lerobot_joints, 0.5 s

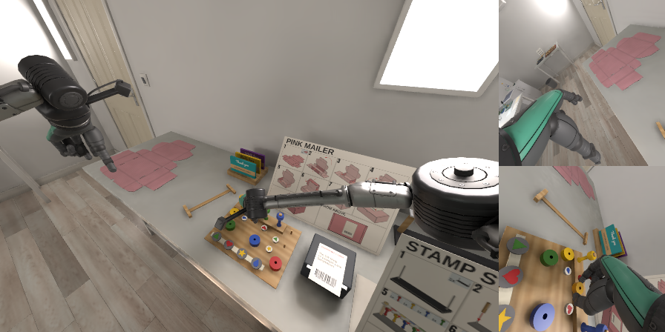R joints 91 10 -114 89 43 -57 65, 513 65 62, 15 -23 -96, 85 53 0, 11, tips 15 28 123, 15 65 124, 6 43 66, -10 40 59, -21 40 53. L joints 112 85 -91 116 60 -106 88, 427 452 328, 1 0 -100, -42 -91 -1, 96, tips 15 12 123, 24 -106 124, 6 -107 125, -10 -40 66, -21 -39 59. Torso joints 298. Base. Head 9 31. Camera 121 13 569, 80 13 -58, 15 -99 -1
{"right_j1.pos": 91.4, "right_j2.pos": 10.0, "right_j3.pos": -114.4, "right_j4.pos": 88.7, "right_j5.pos": 42.7, "right_j6.pos": -56.9, "right_j7.pos": 65.0, "right_grip.pos": 11, "right_thumb_x.pos": 15.2, "right_thumb_y.pos": 28.3, "right_thumb_z.pos": 123.4, "right_index_x.pos": 15.1, "right_index_y.pos": 65.1, "right_index_z.pos": 124.5, "right_middle_x.pos": 6.2, "right_middle_y.pos": 43.3, "right_middle_z.pos": 65.9, "right_ring_x.pos": -9.6, "right_ring_y.pos": 40.4, "right_ring_z.pos": 59.0, "right_little_x.pos": -21.2, "right_little_y.pos": 40.0, "right_little_z.pos": 53.5, "left_j1.pos": 111.7, "left_j2.pos": 84.6, "left_j3.pos": -90.5, "left_j4.pos": 116.1, "left_j5.pos": 60.5, "left_j6.pos": -105.9, "left_j7.pos": 87.8, "left_grip.pos": 100, "left_thumb_x.pos": 15.3, "left_thumb_y.pos": 12.4, "left_thumb_z.pos": 122.9, "left_index_x.pos": 23.7, "left_index_y.pos": -106.2, "left_index_z.pos": 124.1, "left_middle_x.pos": 6.3, "left_middle_y.pos": -106.7, "left_middle_z.pos": 125.1, "left_ring_x.pos": -10.0, "left_ring_y.pos": -39.8, "left_ring_z.pos": 66.0, "left_little_x.pos": -21.2, "left_little_y.pos": -38.9, "left_little_z.pos": 59.3, "t1.pos": 297.6, "forward.pos": 0.0, "left.pos": 0.0, "turn_left.pos": 0.0, "pan.pos": 8.6, "tilt.pos": 31.5}

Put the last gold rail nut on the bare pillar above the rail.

{"right_j1.pos": 91.9, "right_j2.pos": 9.9, "right_j3.pos": -114.4, "right_j4.pos": 89.0, "right_j5.pos": 43.3, "right_j6.pos": -57.1, "right_j7.pos": 64.9, "right_grip.pos": 10, "right_thumb_x.pos": 15.3, "right_thumb_y.pos": 30.1, "right_thumb_z.pos": 123.4, "right_index_x.pos": 15.1, "right_index_y.pos": 64.1, "right_index_z.pos": 124.5, "right_middle_x.pos": 6.2, "right_middle_y.pos": 43.8, "right_middle_z.pos": 69.5, "right_ring_x.pos": -10.2, "right_ring_y.pos": 41.5, "right_ring_z.pos": 61.2, "right_little_x.pos": -21.4, "right_little_y.pos": 39.6, "right_little_z.pos": 55.8, "left_j1.pos": 111.7, "left_j2.pos": 84.6, "left_j3.pos": -90.6, "left_j4.pos": 116.1, "left_j5.pos": 60.4, "left_j6.pos": -105.9, "left_j7.pos": 87.8, "left_grip.pos": 100, "left_thumb_x.pos": 16.2, "left_thumb_y.pos": 12.3, "left_thumb_z.pos": 122.8, "left_index_x.pos": 23.8, "left_index_y.pos": -106.2, "left_index_z.pos": 124.2, "left_middle_x.pos": 5.5, "left_middle_y.pos": -106.3, "left_middle_z.pos": 125.0, "left_ring_x.pos": -10.0, "left_ring_y.pos": -39.9, "left_ring_z.pos": 66.1, "left_little_x.pos": -21.0, "left_little_y.pos": -38.9, "left_little_z.pos": 59.3, "t1.pos": 297.7, "forward.pos": 0.0, "left.pos": 0.0, "turn_left.pos": 0.0, "pan.pos": 8.5, "tilt.pos": 31.5}
